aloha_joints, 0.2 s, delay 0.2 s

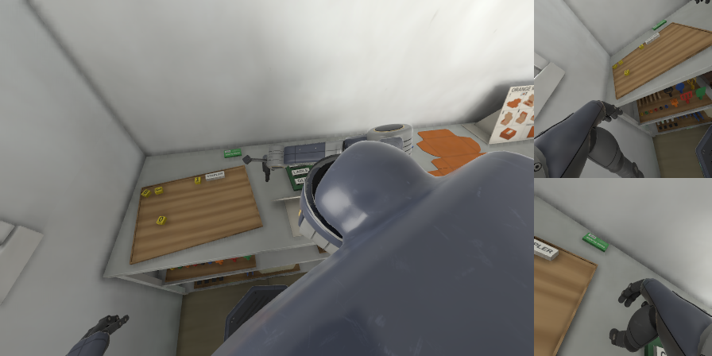R joints 84 76 -119 99 32 -52 87, 436 -428 78, 1 9 -100, 74 -68 -5, 47, tips 15 16 124, 24 77 125, 6 78 125, -10 40 66, -22 39 59. L joints 23 -27 4 142 27 -87 -40, 280 210 154, 0 0 -100, -94 33 0, 96, tips 15 12 123, 21 -106 124, 4 -106 125, -13 -107 122, -28 -104 102. Torso joints 633. Base. Head -47 52. Camera 83 -56 707, 42 -45 -79, -73 -69 0
[0.398, -0.467, 0.076, 2.480, 0.477, -1.527, -0.693, 1.00, 0.015, 0.012, 0.123, 0.021, -0.106, 0.124, 0.004, -0.106, 0.125, -0.013, -0.107, 0.122, -0.028, -0.104, 0.102, 1.468, 1.327, -2.069, 1.727, 0.565, -0.916, 1.521, 0.49, 0.015, 0.016, 0.124, 0.024, 0.077, 0.125, 0.006, 0.078, 0.125, -0.010, 0.040, 0.066, -0.022, 0.039, 0.059, 0.633, 0.000, 0.000, 0.000, -0.815, 0.908]

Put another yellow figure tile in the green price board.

[0.398, -0.468, 0.076, 2.480, 0.477, -1.527, -0.692, 1.00, 0.015, 0.012, 0.123, 0.021, -0.106, 0.124, 0.004, -0.106, 0.125, -0.013, -0.107, 0.122, -0.028, -0.104, 0.102, 1.171, 1.182, -1.974, 1.733, 0.458, -1.205, 1.755, 0.49, 0.015, 0.016, 0.124, 0.023, 0.077, 0.125, 0.006, 0.078, 0.125, -0.010, 0.040, 0.065, -0.021, 0.039, 0.059, 0.632, 0.000, 0.000, 0.000, -0.814, 0.907]
